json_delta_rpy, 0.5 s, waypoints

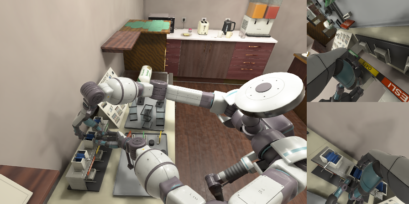R 929 -153 194, -28 7 -96, 93 -22 -28, 87, tips 22 -3 153, 33 105 156, 9 104 154. L 895 -146 159, 98 -21 -1, 20 92 35, 24, tips 20 -33 153, 36 -78 155, 8 -76 152. Base. Camera 726 517 867, -15 -79 -59, -98 18 1

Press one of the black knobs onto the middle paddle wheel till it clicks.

{"right": {"position": {"x": 4.6, "y": -1.5, "z": 0.2}, "rotation": {"roll": -0.1, "pitch": 0.1, "yaw": 0.2}, "grip": 0.78, "thumb": {"thumb_x": -0.1, "thumb_y": 0.2, "thumb_z": 0.1}, "index": {"index_x": -0.2, "index_y": 5.8, "index_z": 0.2}, "middle": {"middle_x": 0.0, "middle_y": 11.3, "middle_z": 1.1}}, "left": {"position": {"x": 0.4, "y": 1.3, "z": 1.9}, "rotation": {"roll": 0.0, "pitch": -0.1, "yaw": 0.1}, "grip": 0.07, "thumb": {"thumb_x": 7.4, "thumb_y": -45.8, "thumb_z": -18.3}, "index": {"index_x": -5.6, "index_y": 21.6, "index_z": -9.0}, "middle": {"middle_x": -0.7, "middle_y": 17.2, "middle_z": -7.2}}, "base": {"forward": -0.2, "left": 0.4, "turn_left": 0.0}}
